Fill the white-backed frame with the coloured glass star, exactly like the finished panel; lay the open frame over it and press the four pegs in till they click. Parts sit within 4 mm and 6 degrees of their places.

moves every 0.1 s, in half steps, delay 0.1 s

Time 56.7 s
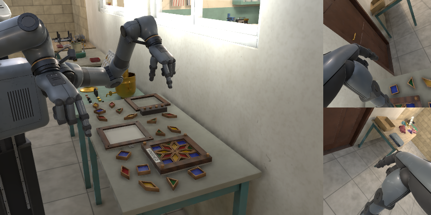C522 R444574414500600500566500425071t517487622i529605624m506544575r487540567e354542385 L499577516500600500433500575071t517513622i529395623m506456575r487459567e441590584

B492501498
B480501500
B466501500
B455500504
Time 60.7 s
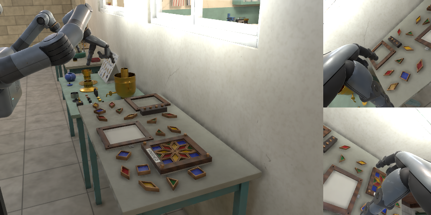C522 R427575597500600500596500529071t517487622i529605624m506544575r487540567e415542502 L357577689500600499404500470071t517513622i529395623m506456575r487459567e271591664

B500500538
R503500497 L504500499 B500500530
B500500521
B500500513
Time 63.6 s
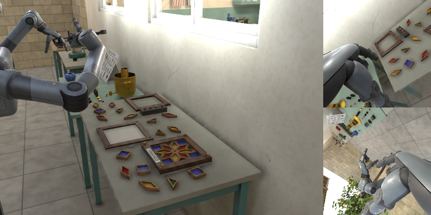C522 R401538620469436570449574545071t517487622i529605624m506544575r487540567e421589497 L342577693500600499408500461071t517513622i529395623m506456575r487459567e259591659

R678490465505526662500e456604472
R685532461506526658500e447606483
R675574456505526650500e438608491
R653608449505524638500
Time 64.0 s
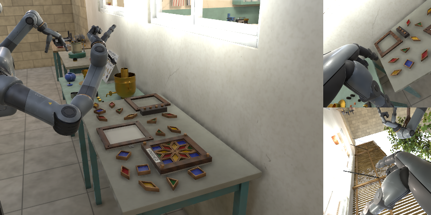C522 R437540614548444568418499558071t517487622i529605624m506544575r487540567e414604492 L342577693500600499408500461071t517513622i529395623m506456575r487459567e259591659

R631638440501524628500
R612660422497526620500e415588492
R591670398496526610500e410580486
R570678374495528603500e407566473
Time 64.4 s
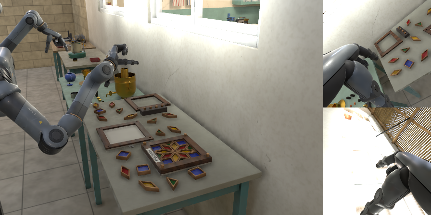C522 R467578596582518554468437570071t517487622i529605624m506544575r487540567e395627489 L342577693500600499408500461071t517513622i529395623m506456575r487459567e259591659

R551674350493532597500e409550461
R531660336492534587500e415534453
R511642332493534576500e422522449
R495622335493532568500e428512449
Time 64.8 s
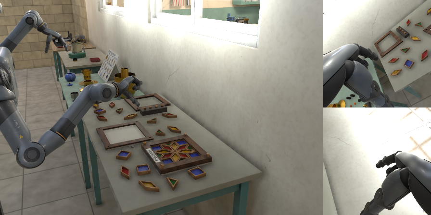C522 R474610567567565536521436574071t517487622i529605624m506544575r487540567e381634481 L342577693500600499408500461071t517513622i529395623m506456575r487459567e259591659

R482604345494532559500e433504452
R470588358493530552500e439500455
R463572375493528546500
R461556390493524541500
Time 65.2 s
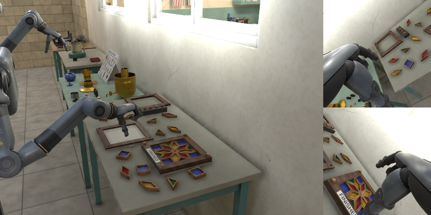C522 R468634532537591520563459566071t517487622i529605624m506544575r487540567e363636468 L342577693500600499408500461071t517513622i529395623m506456575r487459567e259591659

R463544407492520534500
R469532426494516527500
R474522443496514520500
R481514463496510514500
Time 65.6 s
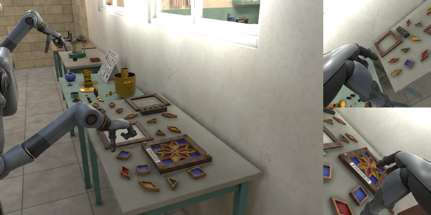C522 R461641516521597514577475559071t517487622i529605624m506544575r487540567e357634463 L342577693500600499408500461071t517513622i529395623m506456575r487459567e260591659

R488508481
R496504493
R500502497499500501500
hold
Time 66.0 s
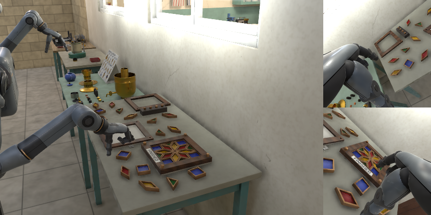C522 R459643512517598512580479557071t517487622i529605624m506544575r487540567e355633462 L342577693500600499408500461071t517513622i529395623m506456575r487459567e259591659

hold
R500514500t500503501i499492502 L512520511501502499500t500497501i499508502
R499530501t500508502i499486502 L527544524501504499500t500492502i499514502
R500538503t500512501i499485498 L540566536503506497500t500488501i499515498
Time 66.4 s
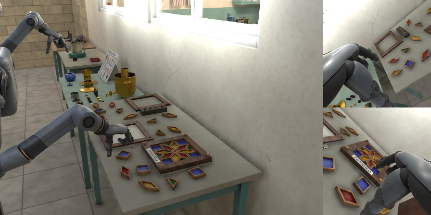C522 R458646512517598512580479557064t517490623i528597625m506544575r487540567e354634462 L345581696501600500407501462064t517510623i528403625m506456575r487459567e260591659

R501536501t500511501i499489495 L550578544504508496500t500489501i499511495
R501536501t500510497i500490488 L556584544504508496500t500490497i499510488
R499538501t500511491i499489487 L556584541504506496500t500489491i499511487
R499538501t500512485i499490490 L557584540506504495500t500488485i499510490
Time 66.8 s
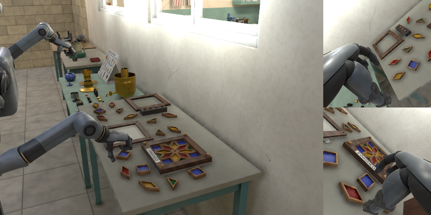C522 R458654513517598512580480557039t517506621i527579613m506544575r487540567e351635463 L356599705503600502406504467039t517494621i527421613m506456575r487459567e262593660

R500536500t500511487i499490496 L559582539506502495500t500489487i499510496e514500509
R500536500t500510493i499491499 L562584536506500495500t500490493i499509499
R500538500t500510497i499488499 L563584535505498493500t500490497i499512499
R500538500t500511499i499494499 L568582531505496493500t500489499i499505499
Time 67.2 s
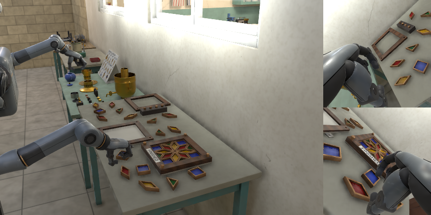C522 R458661513517598512580480557021t517519608i526568609m506544575r487540567e350635464 L367614712506600505406507468021t517481608i526432609m506456575r487459567e265593662

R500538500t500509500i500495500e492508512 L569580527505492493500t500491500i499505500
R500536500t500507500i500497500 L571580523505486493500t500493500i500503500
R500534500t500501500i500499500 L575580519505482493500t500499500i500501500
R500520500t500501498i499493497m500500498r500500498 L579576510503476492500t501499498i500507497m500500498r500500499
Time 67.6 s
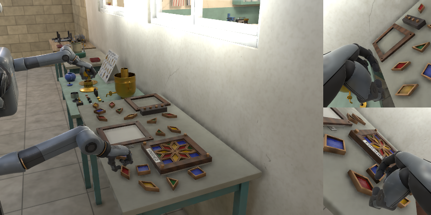C522 R458669513517598512580479557006t517530608i525561609m506544575r487540567e348637466 L382632718509599508409511461007t517470608i525438609m506456575r487459567e274596666

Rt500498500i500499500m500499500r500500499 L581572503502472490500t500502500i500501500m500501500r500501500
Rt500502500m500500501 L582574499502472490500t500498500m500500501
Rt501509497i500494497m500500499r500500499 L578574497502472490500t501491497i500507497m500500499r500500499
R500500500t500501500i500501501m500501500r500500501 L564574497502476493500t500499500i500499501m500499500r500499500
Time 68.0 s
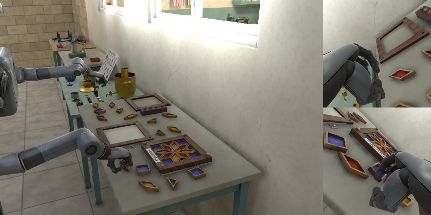C522 R458671513517598512580479557005t517530607i525559608m506544575r487540566e347637467 L399648719513599511418516444005t518470607i525440608m506456575r487460567e288608666

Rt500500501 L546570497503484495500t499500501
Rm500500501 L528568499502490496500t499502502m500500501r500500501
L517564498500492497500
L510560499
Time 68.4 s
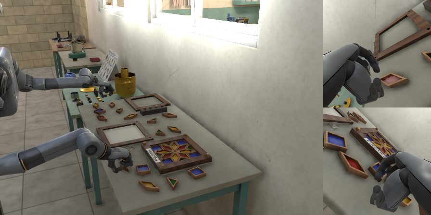C522 R458671513517598512580479557003t517532608i525560609m506544575r487540567e347637467 L409664719514598513426519435004t517468608i525439609m506456575r487460567e301620659

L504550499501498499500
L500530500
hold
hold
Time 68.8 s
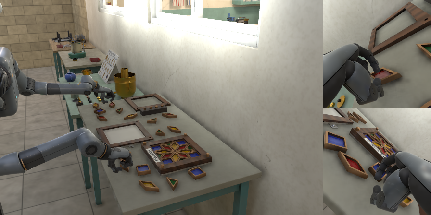C522 R458671513517598512580479557004t517532608i525560609m506544575r487540567e347637467 L409671719515598514427520435004t517468608i525439609m506456575r487460567e303623657

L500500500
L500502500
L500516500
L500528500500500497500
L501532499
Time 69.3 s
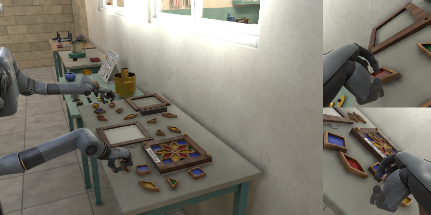C522 R458671513517598512580479557004t517532608i525560609m506544575r487540567e347637467 L409672719515598514427520435004t517468608i525439609m506456575r487460567e304623657

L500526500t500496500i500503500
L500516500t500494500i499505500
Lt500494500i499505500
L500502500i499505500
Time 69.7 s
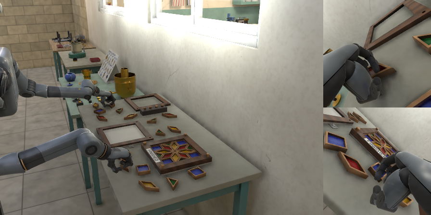C522 R458671513517598512580479557004t517532608i525560609m506544575r487540567e347637467 L409678719516598514427521435000t517465608i525442609m506456575r487460567e305625655

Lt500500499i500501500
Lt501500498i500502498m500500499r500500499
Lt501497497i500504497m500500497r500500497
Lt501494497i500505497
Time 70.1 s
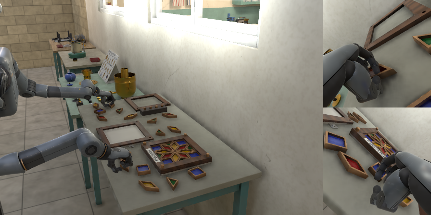C522 R458671513517598512580479557004t517532608i525560609m506544575r487540567e347637467 L409678719516598514427521435000t517463607i525445608m506456574r487460566e305625655

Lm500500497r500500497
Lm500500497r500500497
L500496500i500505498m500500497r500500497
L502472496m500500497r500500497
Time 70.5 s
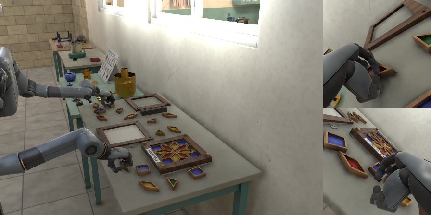C522 R458671513517598512580479557004t517532608i525560609m506544575r487540567e347637467 L409678719516598514427521435000t517462607i525446608m506456570r487460562e305625655

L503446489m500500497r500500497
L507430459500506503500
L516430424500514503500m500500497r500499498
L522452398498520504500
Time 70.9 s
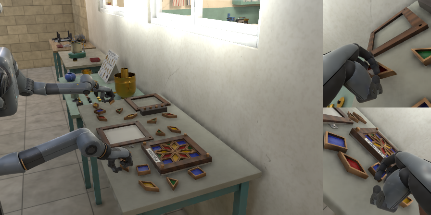C522 R458671513517598512580479557004t517532608i525560609m506544575r487540567e347637467 L411667713516598513425521437000t517462607i525446608m506456567r487460559e302623656

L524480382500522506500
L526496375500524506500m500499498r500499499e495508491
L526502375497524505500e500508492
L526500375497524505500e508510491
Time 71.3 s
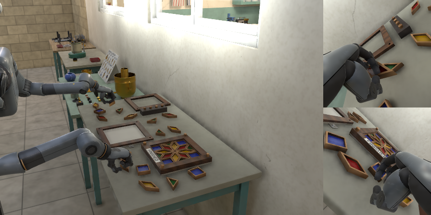C522 R458671513517598512580479557004t517532608i525560609m506544575r487540567e347637467 L416663688514598511415518450000t517462607i525446608m506455564r487458557e299624655

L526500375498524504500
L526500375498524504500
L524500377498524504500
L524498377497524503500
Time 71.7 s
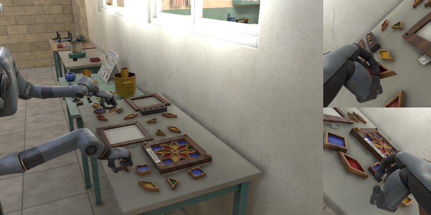C522 R458671513517598512580479557004t517532608i525560609m506544575r487540567e347637467 L421663661512599508407514466000t517462607i525446608m506455563r487458557e302627652

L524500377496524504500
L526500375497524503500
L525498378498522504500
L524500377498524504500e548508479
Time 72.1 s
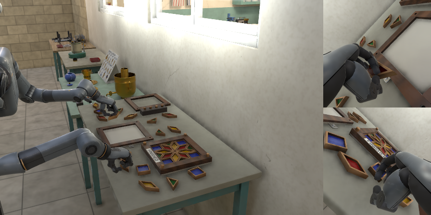C522 R458671513517598512580479557004t517532608i525560609m506544575r487540567e347637467 L427663634511599504402511483000t517462607i525446608m506455563r487458557e309631648

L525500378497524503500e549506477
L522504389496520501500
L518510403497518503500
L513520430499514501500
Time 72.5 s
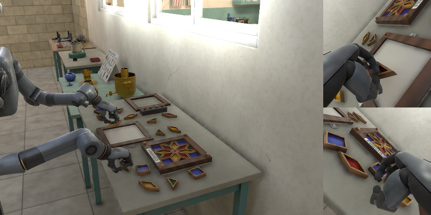C522 R458671513517598512580479557004t517532608i525560609m506544575r487540567e347637467 L432663609509600501400509498000t517462607i525446608m506455563r487458557e319633642

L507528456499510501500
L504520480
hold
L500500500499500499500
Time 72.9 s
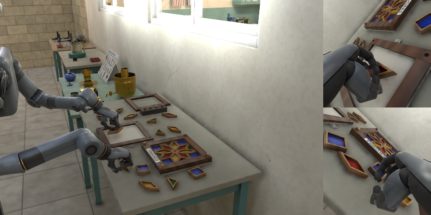C522 R458671513517598512580479557004t517532608i525560609m506544575r487540567e347637467 L433668601508600500400508504000t517462607i525446608m506455563r487458557e323634638

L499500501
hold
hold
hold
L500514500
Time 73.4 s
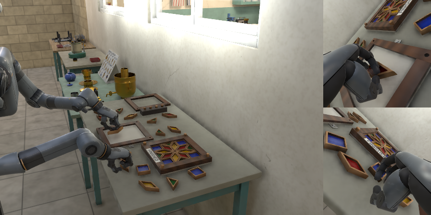C522 R458671513517598512580479557004t517532608i525560609m506544575r487540567e347637467 L433668601508600500400508504000t517462607i525446608m506455563r487458557e323634638

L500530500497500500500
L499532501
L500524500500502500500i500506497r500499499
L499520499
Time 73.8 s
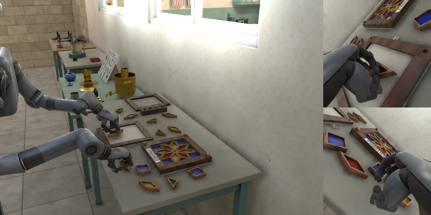C522 R458671513517598512580479557004t517532608i525560609m506544575r487540567e347637467 L433672601508600498400508504000t517462607i525446608m506455563r487458557e322635637

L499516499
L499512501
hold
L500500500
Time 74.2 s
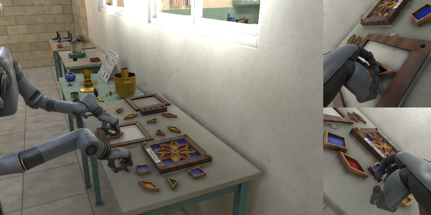C522 R458671513517598512580479557004t517532608i525560609m506544575r487540567e347637467 L433676601508600499400508505000t517462607i525446609m506455563r486457556e321635637

hold
R500498503 Lt502496498i500504497
R498494518500498500500 L500500500t501499499i500501499
R495492537 L500502500t500501500i500499500
R493496552501496501500 L500500500t500502500i500499500
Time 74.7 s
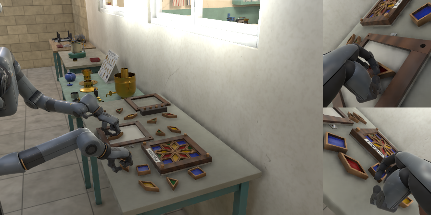C522 R458670515517598512579479557004t517532608i525560609m506544575r487540567e348637468 L433676601508600499400508505000t517462607i525446608m506455563r486457556e321636637

R492502560501494501500 Lt500502500i500498500
R494512551 L500496500t500503500i500497500
R495520531500498500500 L500494500t500504500i501495500
R498516515 L500490500t500503500m500500501r500500501
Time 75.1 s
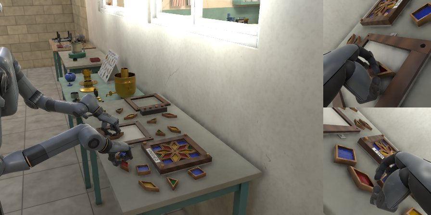C522 R457672526516598513578480560004t517532608i525560609m506544575r487540567e349639472 L433676601508600499400508505000t517465607i525443608m506455563r486457556e321635637

L500484503m500501505r500501504
L502472517m500500506r500501505
L506464537499502499500m500500506r500501505
L514470570499508496500t501500501m500500505r500501505
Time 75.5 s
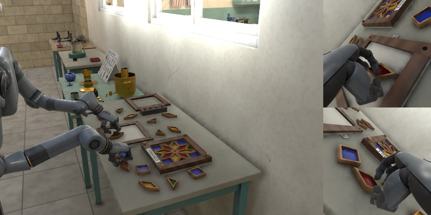C522 R456673527516598513577480560004t517532608i525560609m506544575r487540567e349639473 L433672602508600499400508505004t517468607i525440608m506456568r487458560e322635638

L520482603499510496500m500501505r500501504
L521492620498510494500r500501504
L523496622499510493500
L523498622499512493500m500500501
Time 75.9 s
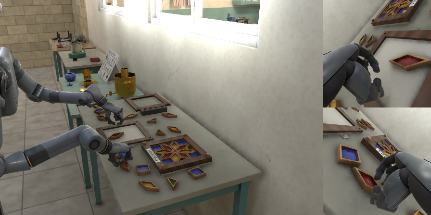C522 R456673527516598513577480560004t517532608i525560609m506544575r487540567e349639473 L438668625512599497402512512003t517468608i525440608m506456574r487459566e320626651

L523500622499512493500
L521500620499510493500
L521500620500510494500
L518504610500510494500
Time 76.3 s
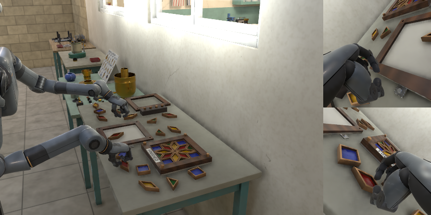C522 R456673527516598513577480560004t517532608i525560609m506544575r487540567e349639473 L442668648516599495403517520003t518468608i525440608m506456575r487459567e322618658

L517508594500508494500
L513516569
L507522544500504497500
L502518520
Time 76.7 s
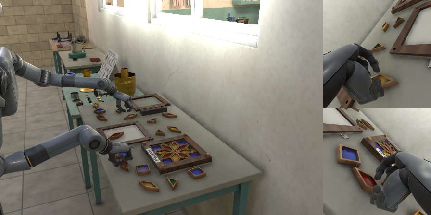C522 R456673527516598513577480560004t517532608i525560609m506544575r487540567e349639473 L446669669520598494405520525003t518468608i525440608m506456575r487459567e328612662

hold
hold
hold
hold
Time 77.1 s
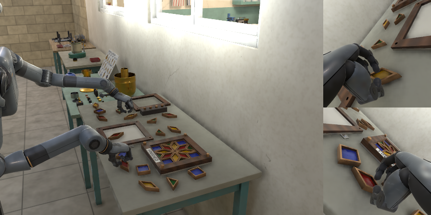C522 R456673527516598513577480560004t517532608i525560609m506544575r487540567e349639473 L446672671520598494406521526003t518468608i525440608m506456575r487459567e329612661

L500516500
L501528501
L500530500
L500524500t500497500i500502501
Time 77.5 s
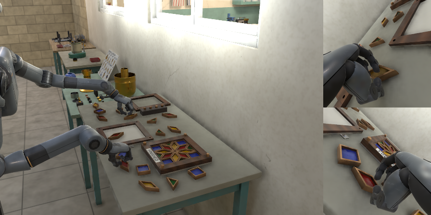C522 R456673527516598513577480560004t517532608i525560609m506544575r487540567e349639473 L446675671520598494406521526003t518468608i525440608m506456575r487459567e330613660

L500516500t500495500i500504501
L500506500i500505500
Lt500496500i500505500
L499504501501498501500t500497500i500505500
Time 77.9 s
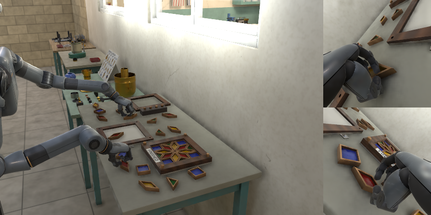C522 R456673527516598513577480560004t517532608i525560609m506544575r487540567e349639473 L446678671521598494406521526000t518463608i525445609m506456575r487459567e331614659

Lt500501500i500501500
Lt500498498i500502498m500500499r500500499
Lt501495497i500504497m500500497r500500497
Lt501494496i500505497
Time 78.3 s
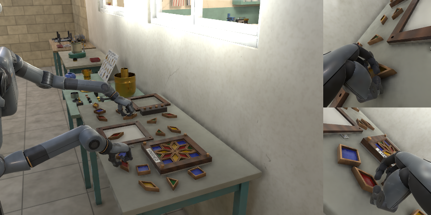C522 R456673527516598513577480560004t517532608i525560609m506544575r487540567e349639473 L446678671520598495405521525000t517463608i525445608m506456574r487459566e331614659

Lt501495497m500500497r500500497
L499498499t501494497m500500497r500500497
L499478496500502500500m500500497r500500497
L498454489500504500500m500500497r500500497
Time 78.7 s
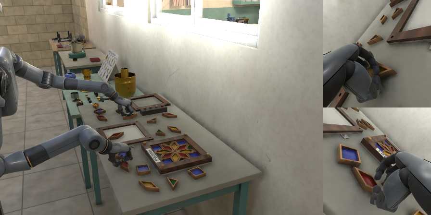C522 R456673527516598513577480560004t517532608i525560609m506544575r487540567e349639473 L446678671520598495405520525000t517462607i525446608m506456570r487459562e331614659

L491436463501510501500
R499498499 L484436434503518503500m500500497r500499497e474480525
L478458409504526504500
L476482395505530506500i500505498m500500497r500499498
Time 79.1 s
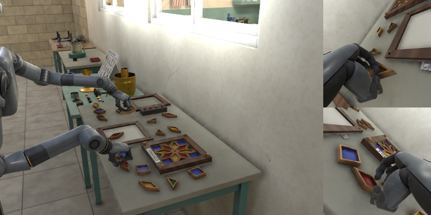C522 R456673527516598513577480560004t517532608i525560609m506544575r487540567e349640473 L443665661518598495408519535000t517462607i525446608m506456567r487459558e326611663

L473496388504530507500
L473500388501530507500
L473500388501532507500i500506497m500499499r500499499
L474500392502532506500
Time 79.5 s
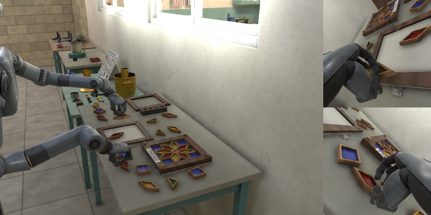C522 R456673527516598513577480560004t517532608i525560609m506544575r487540567e349640473 L437665637512599494418513555000t517462607i525446608m506456564r487458557e324611663

L476502401502528506500
L480506411500524506500
L484512434498518504500
L490516455500512503500
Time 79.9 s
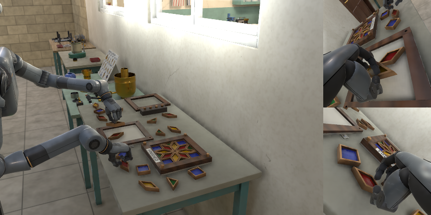C522 R456673527516598513577480560004t517532608i525560609m506544575r487540567e349640473 L433665617507600494430509570000t517462607i525446609m506455564r486457556e327613661

L494514478
L498504494500502500500
hold
hold
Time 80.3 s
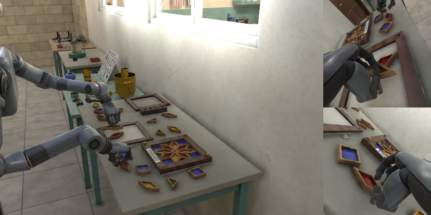C522 R456673527516598513577480560004t517532608i525560609m506544575r487540567e349640473 L431668613506600494432508573000t517462607i525446609m506455564r486457556e329614660

L500512503499504501500
L500524503
L500522500500504500500
L499516499
